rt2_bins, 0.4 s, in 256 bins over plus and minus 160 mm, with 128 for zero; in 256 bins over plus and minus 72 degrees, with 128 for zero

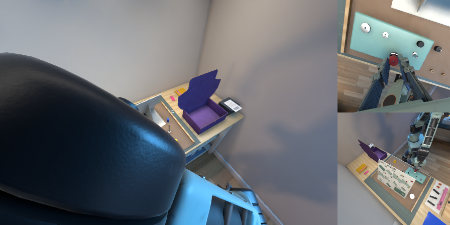R 82 445 943, 0 0 -100, 99 -13 0, 24. Base. Camera -6 158 1526, 63 19 -75, 29 -96 0

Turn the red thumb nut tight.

0 128 128 129 128 128 113 190 128 128 128
